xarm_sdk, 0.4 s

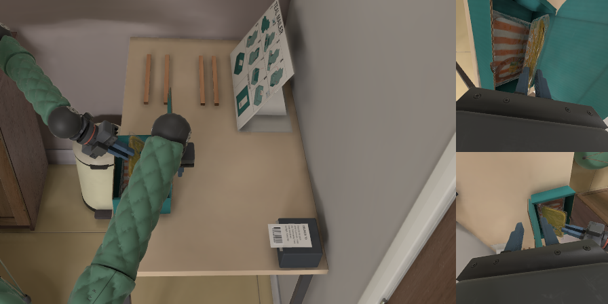R 747 -1 1032, 2 26 -97, -100 5 0, 36. L 636 178 911, 77 -3 -64, 64 -3 77, 14. Camera 679 -882 2097, 16 65 -74, 99 -14 8
right.set_servo_cartesian([746.7, -0.6, 1032.3, -179.9, 15.1, -92.9])
right.set_gripper_position(278)
left.set_servo_cartesian([636.0, 177.9, 910.9, 129.6, -0.1, 87.4])
left.set_gripper_position(105)

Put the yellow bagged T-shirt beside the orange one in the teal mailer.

right.set_servo_cartesian([745.3, -0.7, 1033.4, -179.9, 15.1, -92.9])
left.set_servo_cartesian([631.4, 179.0, 867.8, 136.4, -0.1, 87.8])
left.set_gripper_position(250)
